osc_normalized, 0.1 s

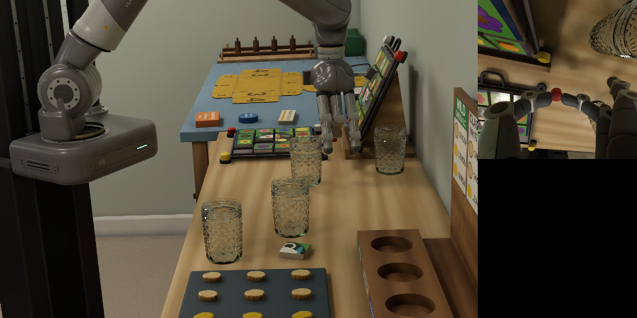R 486 384 67, 2 -5 -100, 67 -74 5, 14, tips 0 -21 158, 30 99 174, 0 16 161, -30 99 175. Base. Camera 1367 -1140 563, -58 76 -30, 81 59 -6

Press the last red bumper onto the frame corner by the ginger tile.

[-0.051, 0.029, -0.006, 0.003, -0.013, -0.107, 1.00, 0.000, 0.000, 0.000, 0.000, 0.000, 0.000, 0.000, 0.000, 0.000, 0.000, 0.000, 0.000, 0.000, 0.000, 0.000]
